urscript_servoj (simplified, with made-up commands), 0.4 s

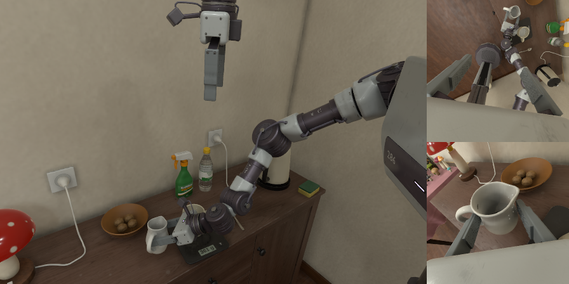R joints 55 19 -118 64 24 -49 -75, 683 -131 105, 89 -1 -46, -6 -100 -8, 71. L joints 150 -16 -146 73 -16 74 -159, 512 -65 620, 0 0 -100, 0 -100 0, 104. Torso joints 920. Camera 443 465 754, 11 -89 -44, -99 -14 5
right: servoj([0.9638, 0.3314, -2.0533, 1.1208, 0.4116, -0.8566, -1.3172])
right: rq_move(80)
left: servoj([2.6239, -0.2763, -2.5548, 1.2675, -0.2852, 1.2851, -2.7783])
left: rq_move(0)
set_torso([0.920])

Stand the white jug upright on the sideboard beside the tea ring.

right: servoj([0.8847, 0.1801, -2.0475, 0.7641, 0.3326, -0.6984, -1.2779])
right: rq_move(117)
left: servoj([2.6255, -0.2765, -2.5523, 1.2694, -0.2859, 1.2847, -2.7765])
